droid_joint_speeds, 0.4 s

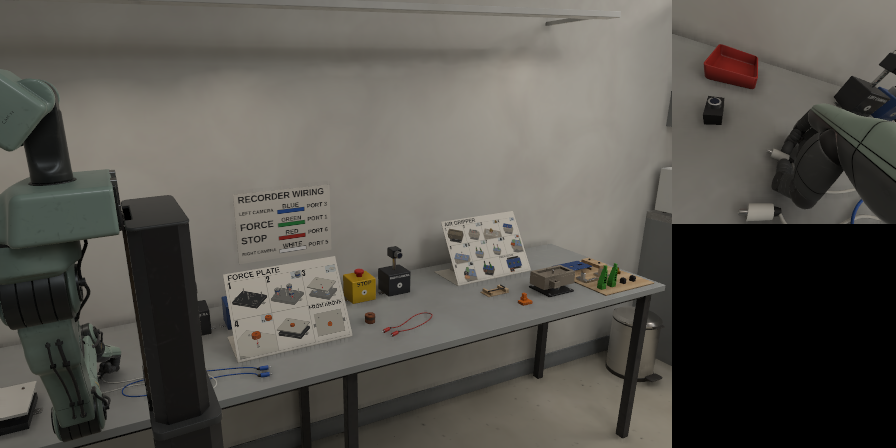R joints 90 20 79 -13 -63 39, 71 -659 817, 17 -11 -98, -54 -84 0, 0, tips 22 40 128, 25 67 130, 8 52 81, -14 49 72. Torso joints 671. Base. Camera -59 903 1707, -40 -87 -28, -90 43 -3

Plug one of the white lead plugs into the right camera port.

[0.00, 0.00, 0.11, 0.01, -0.11, -0.03, 1.00, 0.001, -0.005, 0.001, 0.000, 0.000, 0.000, 0.000, 0.003, -0.009, 0.000, 0.003, -0.008, 0.000, 0.000, 0.000, 0.000]
